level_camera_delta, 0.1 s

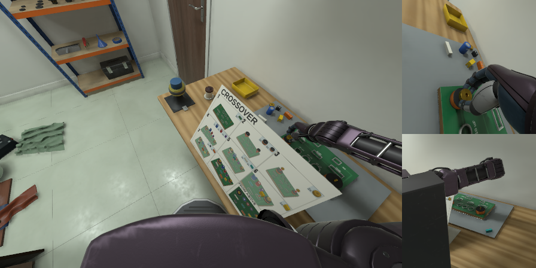R 391 505 304, -1 100 -1, 24 1 97, 19, tips 12 24 104, 20 56 105, 5 56 105, -9 35 48, -18 35 43. Base. Camera 571, 0 84 54, 100 0 0

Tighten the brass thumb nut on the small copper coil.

R501499501500554499485t502519493i498490498m500490496r500500500l500500500 B500500500
